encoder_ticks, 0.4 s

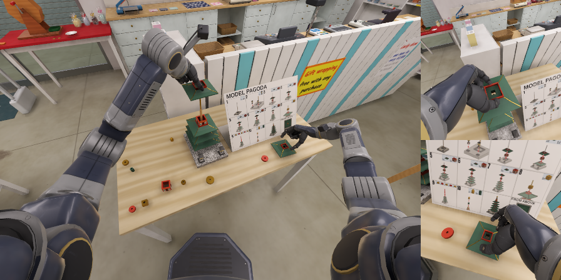R joints 46 59 -45 25 86 -75 -48, 586 -384 61, -16 47 -87, 95 32 0, 45, tips 15 6 124, 15 87 126, 6 44 74, -10 40 66, -21 39 60. L joints 16 71 -45 87 31 -93 75, 621 52 362, 22 -44 -87, -91 -42 -1, 25, tips 15 -19 124, 15 -73 126, 6 -45 65, -10 -42 58, -21 -42 52. Torso joints 565. Base. Camera 110 0 679, 61 1 -79, 1 -100 0
2572,2723,1537,2337,3022,1198,1505,45,15,6,124,15,87,126,6,44,74,-10,40,66,-21,39,60,2226,2854,1531,3040,2399,992,2905,25,15,-19,124,15,-73,126,6,-45,65,-10,-42,58,-21,-42,52,565,0,0,2048

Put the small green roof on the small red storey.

2570,2723,1537,2333,3023,1199,1502,45,15,6,124,15,88,126,6,44,74,-10,40,66,-21,39,60,2247,2784,1492,3062,2362,1043,2914,9,16,-26,123,16,-65,125,6,-45,65,-10,-42,57,-21,-42,51,566,0,0,2048
